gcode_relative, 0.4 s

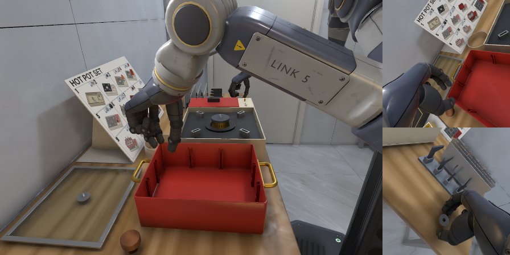R 466 -399 15, 0 0 -100, 82 57 0, 38, tips 15 20 124, 24 73 125, 6 73 125, -10 40 66, -22 39 60. L 383 430 193, 0 0 -100, -97 26 0, 24, tips 15 -27 124, 24 -66 125, 7 -66 125, -10 -40 66, -21 -39 60. Base. Camera 161 735 399, 42 -80 -43, -89 -45 -5

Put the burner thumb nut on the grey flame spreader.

T1 G91 G1 X0.0 Y0.0 Z0.0 A0.0 B0.0 C0.0 S24.1
T1 M100 (thumb) -0.4 8.5 -0.2
T1 M100 (index) -0.1 -7.9 0.4
T1 M100 (middle) 0.0 -7.4 0.4
T2 G91 G1 X0.0 Y0.0 Z0.0 A0.0 B0.0 C0.0 S24.3
